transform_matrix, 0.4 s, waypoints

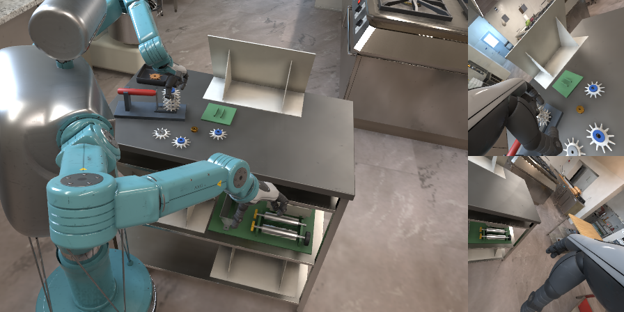R 385 -442 197, 0 0 -100, 100 0 0, 96, tips 15 -12 123, 21 106 124, 4 106 125. L 415 145 180, 0 -1 -100, -79 -61 1, 33, tips 15 -14 110, 15 -80 111, 6 -44 74. Base. Camera 2 -919 904, 40 64 -66, 88 -46 9
right matrix: 0.000 1.000 0.000 0.385 1.000 0.000 -0.001 -0.442 -0.001 0.000 -1.000 0.197; gripper: 0.096; thumb: 0.015 -0.012 0.123; index: 0.021 0.106 0.124; middle: 0.004 0.106 0.125
left matrix: 0.615 -0.789 -0.004 0.415 -0.789 -0.615 -0.006 0.145 0.002 0.007 -1.000 0.180; gripper: 0.033; thumb: 0.015 -0.014 0.110; index: 0.015 -0.080 0.111; middle: 0.006 -0.044 0.074
base: 0.000 0.000 0.000

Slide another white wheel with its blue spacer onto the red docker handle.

right matrix: -0.001 1.000 0.000 0.386 1.000 0.001 0.000 -0.442 0.000 0.000 -1.000 0.197
left matrix: 0.431 -0.902 -0.012 0.407 -0.902 -0.431 0.014 0.098 -0.018 0.004 -1.000 0.040
